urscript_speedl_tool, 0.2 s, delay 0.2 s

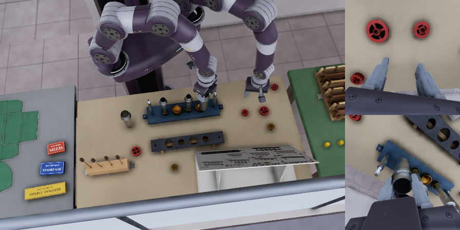R 71 1188 613, -1 100 0, -63 -1 -78, 36. L 303 1307 666, 0 100 0, -99 0 14, 54. Base. Camera 2162, -5 91 40, 100 5 0

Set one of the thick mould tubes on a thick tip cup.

speedl(in_tool([-0.030, 0.000, 0.010, 0.00, 0.00, 0.00]), a=5) # right
rq_move(185) # right
speedl(in_tool([0.000, 0.000, 0.000, 0.00, 0.00, 0.00]), a=5) # left
rq_move(108) # left
set_base([0.000, 0.000, 0.00])
